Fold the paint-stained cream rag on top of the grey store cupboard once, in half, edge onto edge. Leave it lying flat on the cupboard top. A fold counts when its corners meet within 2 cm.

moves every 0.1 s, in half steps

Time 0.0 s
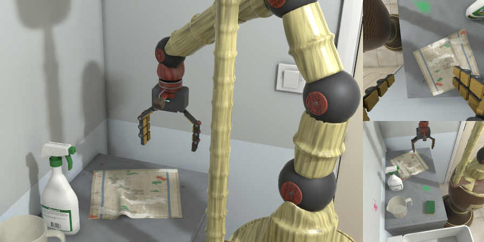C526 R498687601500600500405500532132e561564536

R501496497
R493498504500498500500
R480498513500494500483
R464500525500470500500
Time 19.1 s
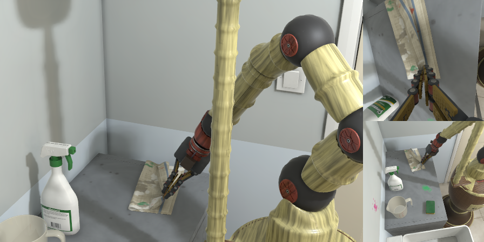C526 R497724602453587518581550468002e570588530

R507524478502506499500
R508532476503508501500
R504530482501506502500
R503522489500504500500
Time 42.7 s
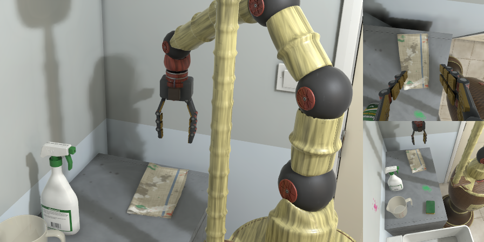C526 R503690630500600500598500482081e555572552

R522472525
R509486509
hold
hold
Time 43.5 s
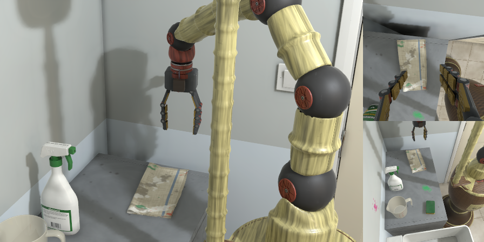C526 R505686633500600501598500482081e556572553

hold
hold
hold
hold
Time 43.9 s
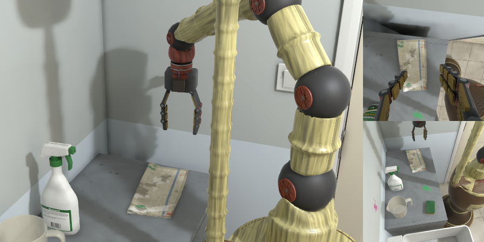C526 R505687634500600501598500482081e556572553

done
